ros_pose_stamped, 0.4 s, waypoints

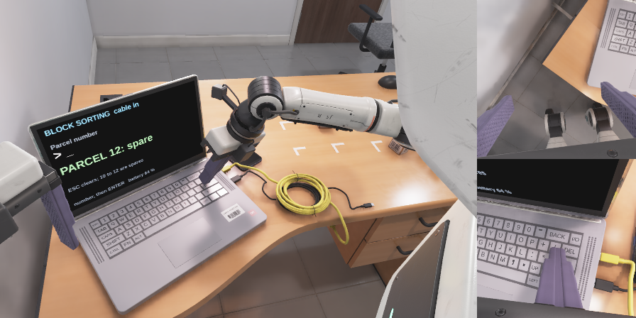R 504 -331 789, 37 13 -92, -26 -94 -23, 0. L 504 67 957, 0 0 -100, 0 -100 0, 128. Camera 220 118 1360, 31 -66 -69, -86 -51 10
right_pose: {position: {x: 0.5038, y: -0.3313, z: 0.7892}, orientation: {x: -0.969, y: 0.151, z: -0.174, w: 0.093}}
right_gripper: {position: 0.0000}
left_pose: {position: {x: 0.5040, y: 0.0671, z: 0.9567}, orientation: {x: -1.000, y: 0.000, z: 0.000, w: 0.000}}
left_gripper: {position: 0.1280}

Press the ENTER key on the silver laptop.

right_pose: {position: {x: 0.5041, y: -0.3318, z: 0.7992}, orientation: {x: -0.968, y: 0.151, z: -0.175, w: 0.094}}
left_pose: {position: {x: 0.5037, y: 0.0671, z: 0.9572}, orientation: {x: -1.000, y: 0.000, z: 0.000, w: 0.000}}
